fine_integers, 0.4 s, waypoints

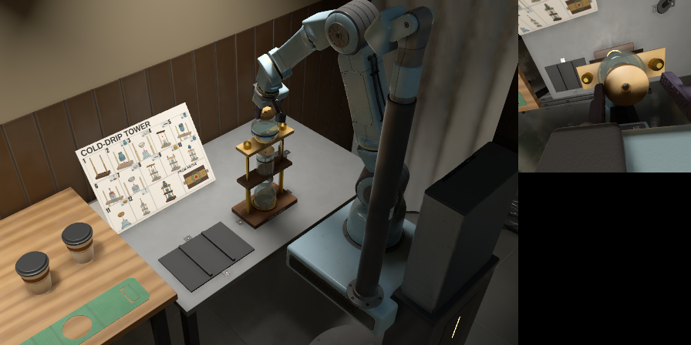R 499 21 392, 33 -1 -94, -1 -100 0, 71. Base. Camera -513 946 1285, 57 -52 -63, -67 -74 0
49899,2078,39220,30942,-216,5244,7134,0,0,0

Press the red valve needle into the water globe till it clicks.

49534,2420,40077,30949,-214,5248,7131,0,8,2
